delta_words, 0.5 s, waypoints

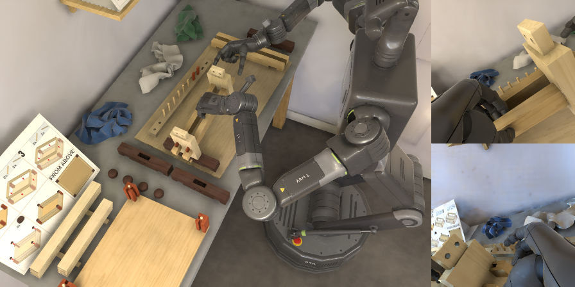R 11 1011 1010, -45 42 -79, -87 -3 48, 61, tips 16 -7 125, 15 95 126, 6 43 74, -10 40 66, -22 39 60. L -46 1058 848, -8 96 26, 87 19 -45, 15, tips 15 -31 124, 21 -61 126, 4 -62 125, -12 -62 121, -27 -57 108. Base. Camera 1223, -3 83 55, 100 3 0

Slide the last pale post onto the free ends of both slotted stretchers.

R left 64 down 64 away 81 tipaway 20 cw 3 tipright 14 close 31t500521500i500478500m500500500r500500500l500500500 L right 3 down 4 away 5 tipnear 2 tipleft 1 close 15t502477492i499513495m501507497r500504499l500500500 B500500500
